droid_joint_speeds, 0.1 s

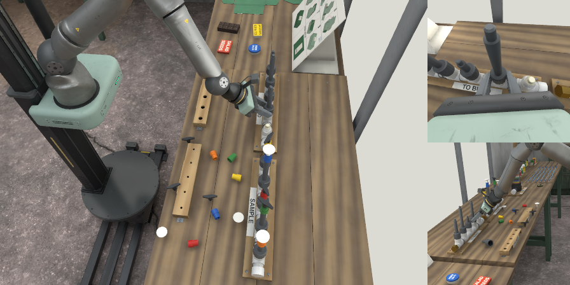R joints -18 49 -27 102 -51 -30 53, 723 21 89, 72 18 -67, 24 -97 0, 33. Torso joints 536. Camera 700 -746 959, -13 57 -81, 99 15 -5

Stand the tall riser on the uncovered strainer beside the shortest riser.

[-0.07, 0.00, -0.03, 0.02, 0.19, 0.09, -0.02, 0.56, 0.000]
